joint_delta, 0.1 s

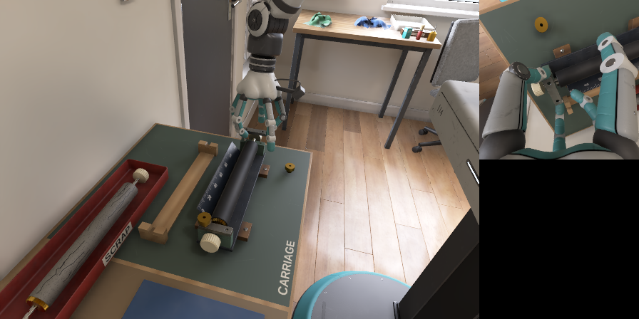R joints 19 35 112 18 38 -53, 518 -109 93, -1 21 -98, 95 31 6, 55, tips 0 -37 146, 89 -29 145, 17 24 144, -22 33 147, -93 -30 144. Torso joints 727. Base. Camera 398 515 495, 19 -77 -61, -96 -27 4

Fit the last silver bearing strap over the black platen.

R499502500502496499485t500508497i500500500m500500500r505488497l503501501 B500500500
